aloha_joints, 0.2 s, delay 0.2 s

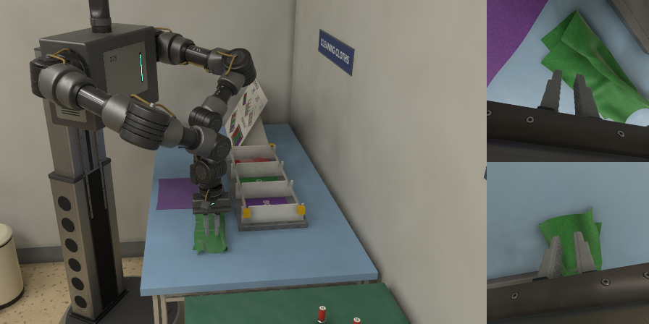R joints 83 18 -114 90 -64 -7 42, 508 -152 873, 0 0 -100, -86 -51 0, 18. L joints 88 -6 -124 99 -56 -7 74, 404 3 875, 0 -1 -100, 87 -49 0, 18. Torso joints 837. Base. Camera 1083 -1252 1662, -36 84 -41, 92 40 1
[1.535, -0.107, -2.168, 1.724, -0.982, -0.123, 1.292, 0.17, 1.449, 0.307, -1.994, 1.572, -1.109, -0.120, 0.727, 0.16, 0.837, 0.000, 0.000, 0.000]

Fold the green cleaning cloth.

[1.554, -0.120, -2.148, 1.823, -1.013, -0.153, 0.874, 0.17, 1.473, 0.361, -1.982, 1.708, -1.139, -0.149, 0.797, 0.16, 0.836, 0.000, 0.000, 0.000]
